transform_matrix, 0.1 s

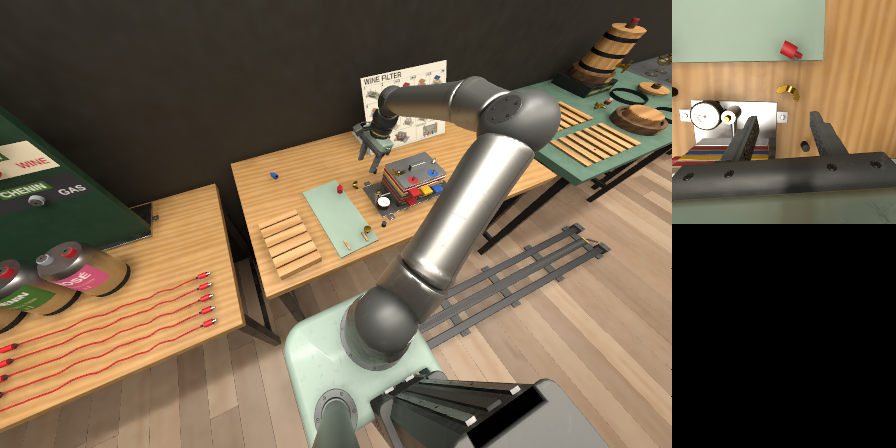R 527 -240 128, 7 19 -98, 99 12 10, 59. Base. Camera -3 121 676, 51 -23 -83, -41 -91 0
matrix: -0.138 0.988 0.073 0.527 0.974 0.122 0.190 -0.240 0.179 0.098 -0.979 0.128; gripper: 0.059
base: 0.000 0.000 0.000

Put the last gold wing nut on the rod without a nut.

matrix: 0.142 0.985 0.095 0.534 0.960 -0.161 0.230 -0.231 0.242 0.059 -0.969 0.098
